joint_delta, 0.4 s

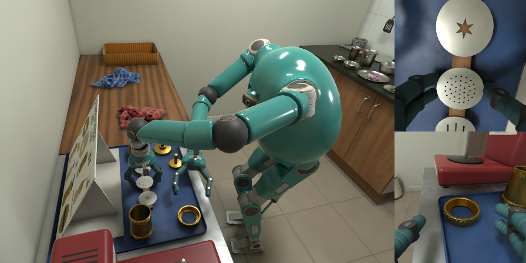R joints 77 2 -67 72 66 -18 65, 405 363 57, 8 95 -29, 99 -4 13, 91, tips 0 -55 145, 12 53 147, -12 53 147. L joints 101 65 -91 79 -80 72 49, 574 295 27, -2 -1 -100, 97 25 -3, 58, tips 0 38 145, 12 -35 147, -12 -37 147. Torso joints 419. Camera 463 943 737, -8 -80 -59, -100 5 7

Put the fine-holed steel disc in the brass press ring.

R500500502502496498503501t500500500i500500500m500500500 L540522504516521540503484t500493499i500503499m500504499
